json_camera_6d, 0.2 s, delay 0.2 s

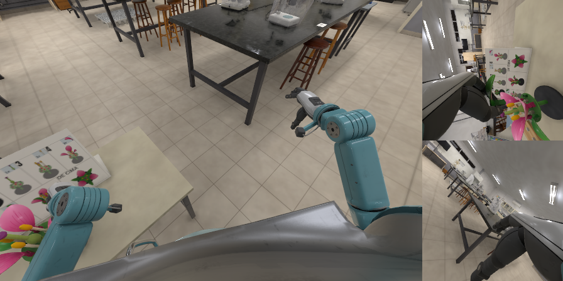R 294 -108 568, -2 14 99, -5 -99 14, 96, tips 15 -12 123, 21 106 124, 4 106 125. L -430 198 426, -63 72 29, 58 69 -44, 4, tips 16 -34 124, 16 -60 125, 7 -45 62. Base. Head -13 53. Camera 1537, 0 -60 -80
{"right": {"position": [0.294, -0.108, 0.568], "rotation": [-0.999, 0.047, -0.025, -0.050, -0.988, 0.143], "gripper": 0.096, "thumb": [0.015, -0.012, 0.123], "index": [0.021, 0.106, 0.124], "middle": [0.004, 0.106, 0.125]}, "left": {"position": [-0.430, 0.198, 0.426], "rotation": [0.516, 0.106, 0.850, 0.581, 0.686, -0.439], "gripper": 0.004, "thumb": [0.016, -0.034, 0.124], "index": [0.016, -0.060, 0.125], "middle": [0.007, -0.045, 0.062]}, "base": [0.000, 0.000, 0.000], "head": [-0.228, 0.932]}

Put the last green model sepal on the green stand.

{"right": {"position": [0.293, -0.108, 0.567], "rotation": [-0.999, 0.048, -0.024, -0.050, -0.989, 0.142], "gripper": 0.096, "thumb": [0.015, -0.012, 0.123], "index": [0.021, 0.106, 0.124], "middle": [0.004, 0.106, 0.125]}, "left": {"position": [-0.432, 0.199, 0.426], "rotation": [0.518, 0.105, 0.849, 0.581, 0.685, -0.439], "gripper": 0.000, "thumb": [0.019, -0.047, 0.120], "index": [0.018, -0.049, 0.121], "middle": [0.007, -0.045, 0.062]}, "base": [0.005, -0.039, 0.001], "head": [-0.228, 0.932]}
